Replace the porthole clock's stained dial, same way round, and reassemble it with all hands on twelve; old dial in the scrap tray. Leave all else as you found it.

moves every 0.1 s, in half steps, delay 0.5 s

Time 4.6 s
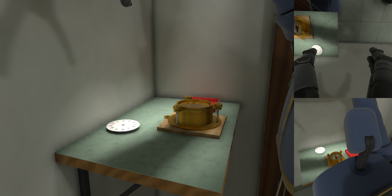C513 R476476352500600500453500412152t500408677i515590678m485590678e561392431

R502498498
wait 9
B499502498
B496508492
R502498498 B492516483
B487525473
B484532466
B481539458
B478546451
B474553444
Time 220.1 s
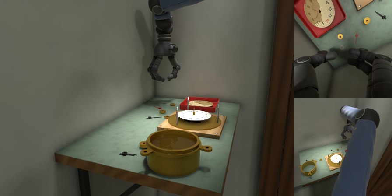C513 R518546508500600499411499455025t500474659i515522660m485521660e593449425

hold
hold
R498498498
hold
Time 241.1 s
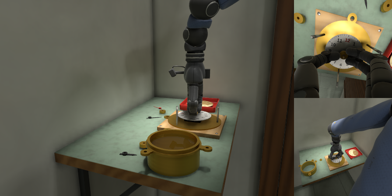C513 R537560434500600500543500590014t500481659i515517660m485518660e634420415

R500498498500602500500
R500498498500600500500
R502498498500602500500e512530520
R502498498500602500500
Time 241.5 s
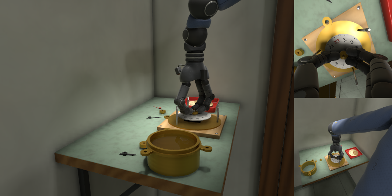C513 R537560434500600501592500539013t500481658i515516660m485517660e637426420

R502498498500602500500
R502498498500600500500e510528515
R502498496500602500500
R502498496500600500500
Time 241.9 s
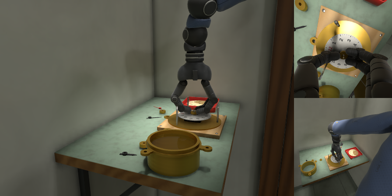C513 R537560434500600500594500467013t500481658i515516660m485517660e640431424

R502498496500600500500e508526515
R502498496500602500500
R501498496500602500500
R501498496500602500500e504526513
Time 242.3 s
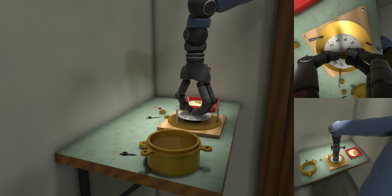C513 R537560434500600500547500412013t500481659i515516660m485517660e642437427

R501498496500600500500
R501498496500602500500
R501498496500602500500e504524513
R501496496500602500500
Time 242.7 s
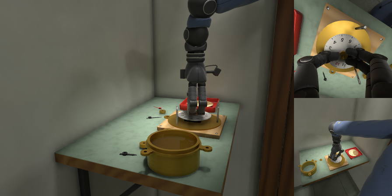C513 R538560434500600500475500403013t500481658i515516660m485517660e643442430

R499498496500600500500
R499498496500600500500e503524510
R498498498500602500500
R498498498502602500500e503520508
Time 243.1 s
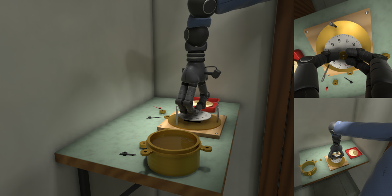C513 R538560434500600500417500445013t500481658i515516660m485518660e644447432

R498498498502594500500t500504498i500496497m500494497
R498498498500560500500t500501499i500499499m500498499e502504502
Rt500499500i500501500m500501500e501486494
R498496498500504500500t500498500i500502500m500503500e501478490
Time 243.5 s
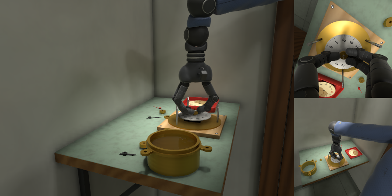C513 R538560433500600500401500514013t500481658i515516660m485518660e644451434

R498496498500494500500t500496500i500504500m500504500e501480492
R500496500500462500500t500495500i500505500m500505500e501480492
R502496502500426500500i500506500
R502496500500406500500i500504500e501482490
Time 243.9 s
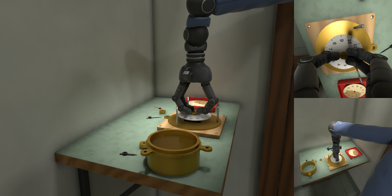C513 R538560433500600500423500563014t500481658i515516660m485518660e644451434

R500496500500400500500
R496496498500398500500e495480489
R498498500500398500500
R496496499500398500500e493478489
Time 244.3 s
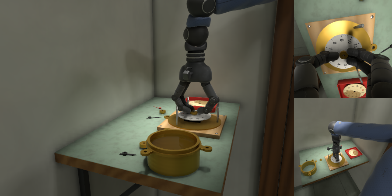C513 R538560434500600500413500549023t500476658i515520660m485522660e644447432

R498498498500400498500
R496498498502400498500
R498498498502398500500e494478487
R498496498500404500500
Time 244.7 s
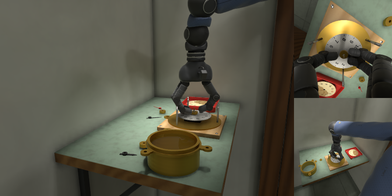C513 R538560434500600500402500478026t500475658i515523660m485524660e643442430

R499496496500410500500e498496498
R496498498500410500500
R498498498500404500500
R498496498500400500500e492478487
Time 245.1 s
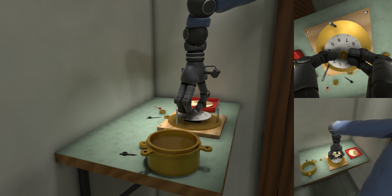C513 R538560434500600501442501418026t500475658i515524660m485524660e641437427

R499498496500400498500
R499498496500398498500
R499498496500398500500e492478485
R499498496500400500500
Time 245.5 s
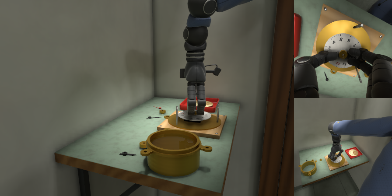C513 R537560434500600500506500400026t500475658i515524660m485524660e641435426

R499496496500400500500e490474483
R499496496500400500500
R501498496500398500500e490476483
R501498496500398500500
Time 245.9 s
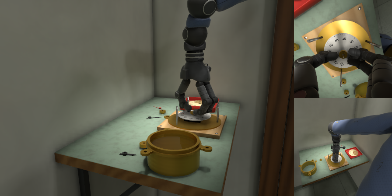C513 R537560434501600500572500430026t500475658i515524660m485524660e638429422

R501498496500400500500e488476480
R500496498500398500500
R498498498500398500500
R500498498500398500500e485474478
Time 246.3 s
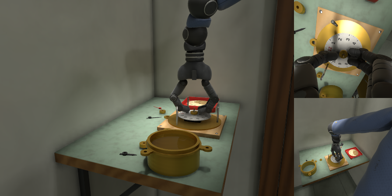C513 R537560434500600500600500496026t500475658i515524660m485524660e636423418

R501498496500400500500t500502500i500499500m500499500
R501496496500424500500t500506500i500495500m500495500
Re503506506
R500498500500492500500i500495500m500495500
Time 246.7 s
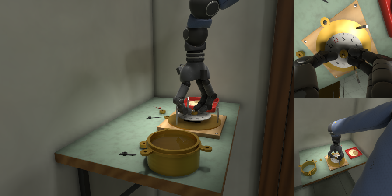C513 R537560433500600500570500571026t500475658i515524660m485524660e633418414

Rt500502500i500499500m500495500
Rt500499500i500501500m500495500
Rt500497500m500495500
Rm500495500
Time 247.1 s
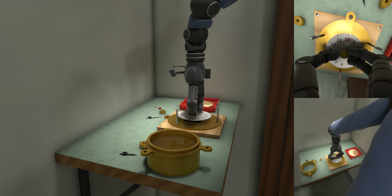C513 R538559433500600500526500596020t500479658i515521660m485521660e631414410

R498498498500526500500t500500501m500499499
R496498498500564500500t500504499i500497499m500498498
R496498498500592500500t500505499m500498498
R496498498502600500500t500504498i500496499m500497498
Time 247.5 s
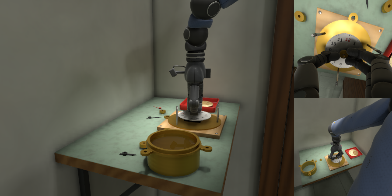C513 R538560433500600500526500597015t500480658i515519660m485516660e631414411

R496498498502602500500t500504498m500496498
R498498500500602500500i500496499m500495498e513530524
R498498500500602500500t500505498i500496498
R498498500500602500500i500496498m500495497
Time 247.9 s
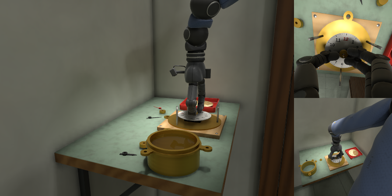C513 R538560434500600500553500585014t500481658i515519660m485515660e634418414

R498498500500600500500t500506497i500495498m500494497e511532522
R498498500500600500500t500507497
R500498500500600500500i500494497m500493496e510528519
R500498500500602500500
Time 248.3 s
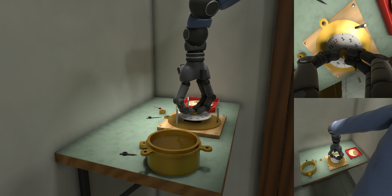C513 R537560434500600500596500527013t500481658i515518660m485514660e636424419

R502498500502602500500t500508496m500492496
R502498500500600500500e510528517
R502498500500602500500t500509495i500493496
R502498500500600500500
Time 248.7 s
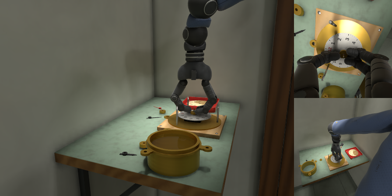C513 R537560434500600500590500456013t500481658i515518660m485515660e639430423

R502498500500602500500t500510495i500492496m500491495e510530515
R504498499500600500500
R504498499500602500500t500511494i500491495m500490494e508526513
R504498499500602500500
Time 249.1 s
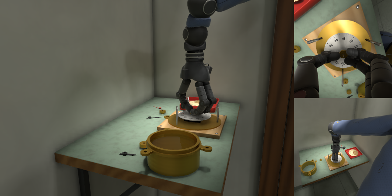C513 R537560434500600500537500407013t500481659i515518660m485515661e641435426

R504498497500602500500
R502498496500600500500e506526513
R502498496500602500500
R502498496500602500500e507522511
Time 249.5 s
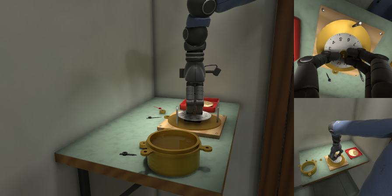C513 R537560434500600500465500406013t500481659i515518660m485515661e643441429

R502498496500600500500
R501498494500602500500
R501498496500602500500e505524511
R501498496500600500500i500490495m500489494
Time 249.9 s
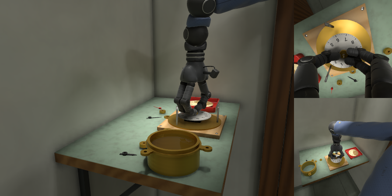C513 R538560434500600500411500454013t500482659i515518660m485515661e644446432

R499498496502574500500t500505498i500495498m500495498e501510504
R499498496500534500500t500499500i500500501m500501500e501492496
R498498498500508500500t500498500i500502500m500502500e499482492
Rt500497500i500503500m500503500e497480492
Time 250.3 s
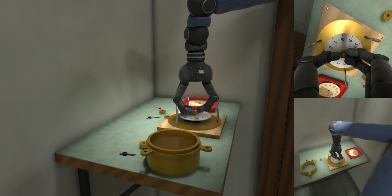C513 R538560434500600500406500534013t500482659i515519660m485515661e645450434

R498498498500476500500t500495500i500505500m500504500
R498498498500436500500t500495500i500504500m500507500e499480492
R500498500500408500500
R498496500500400500500e495478489
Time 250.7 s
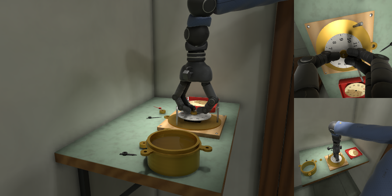C513 R538560434500600500423500563013t500481659i515519661m485516661e645449433

R498498498500398498500m500501499
R498496498500398500500e493480489
R498498498500398500500
R498498498500398500500e494478487
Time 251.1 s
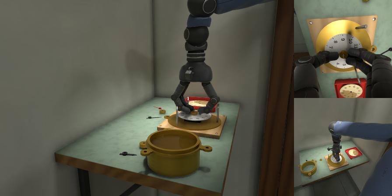C513 R538560434500600500408500538024t500476659i515523660m485521661e644444431

R498498498500402500500
R496496498500406500500
R498498500502410500500e496496498
R498498500502406500500
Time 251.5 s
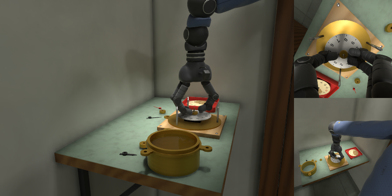C513 R538560434500600500406500466026t500475659i515524660m485523660e643440429

R498496498500400500500
R497496496500398498500e489480489
R497498496500398498500
R497498496500398500500e488474484
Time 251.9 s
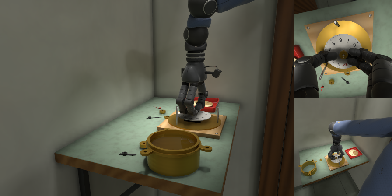C513 R538560434500600500450500414026t500475659i515524660m485523660e641436427

R499498496500400500500
R501496496500400500500
R501498496500400500500e490478483
R499498496500400500500
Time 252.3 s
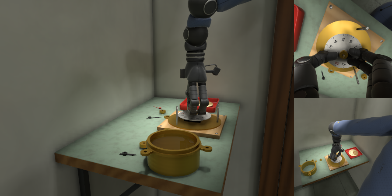C513 R537560434500600500519500402026t500475659i515524660m485523660e639432424

R499498496502398500500
R499496496500398500500e488474482
R501498496500398500500
R500496498500400500500e486474480
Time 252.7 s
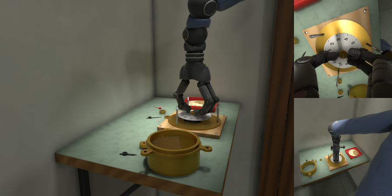C513 R537560434500600500580500440026t500475659i515524660m485523660e637426420

R500498498500398500500
R500496498500400500500e485474478
R501498496500400500500
R501498496500400500500
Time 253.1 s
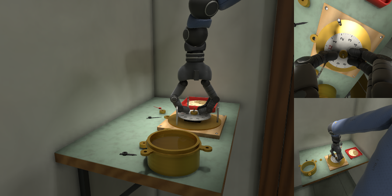C513 R537560433500600500600500509026t500475659i515524660m485523660e634420416

R500498498500416500500t500506500i500495500m500495500
R498496498500452500500
R500498498i500495500m500495500e505510509
Rt500503500i500494500m500495500
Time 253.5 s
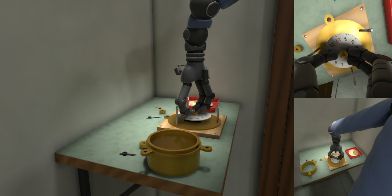C513 R538560434500600500568500574026t500475659i515524660m485523660e631414411

Rt500502500i500495500m500495500
Rt500498500i500500499m500495500
Rt500500499i500498499m500499500
R499498496500516500500t500505497i500494497m500496498
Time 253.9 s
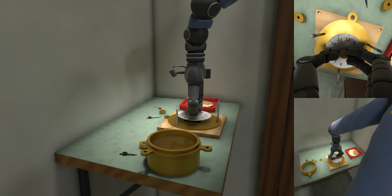C513 R538560433500600500526500597017t500480659i515520660m485519660e630412409

R498498498500552500500t500510495i500490496m500493496
R496498498500584500500t500511494i500488494m500490494
R496498498500598500500e513530526
R496498498500602500500t500511494
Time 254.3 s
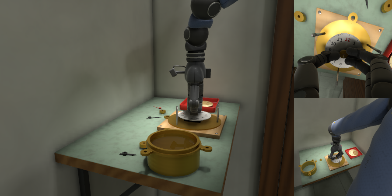C513 R538560434500600500526500597015t500480659i515518661m485515661e630413410

R498498498502602500500
R498498500502602500500e513532526
R498498500500602500500
R498498500500602500500e511532524
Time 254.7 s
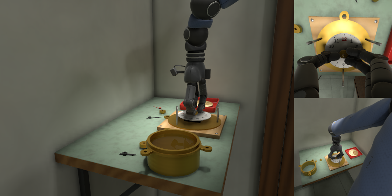C513 R538560434500600500563500578013t500481658i515518661m485515661e633417413

R500498500500602500500
R500498500500602500500e509530521
R500498500500600500500
R502498500500600500500e510528519
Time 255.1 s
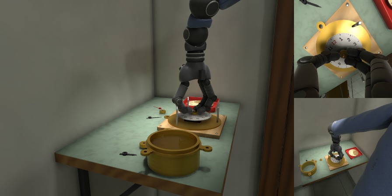C513 R537560434500600501599500515013t500481658i515518661m485515661e636423418

R502498500500602500500
R502498500500602500500
R502498500500602500500e512530518
R502498498500600500500
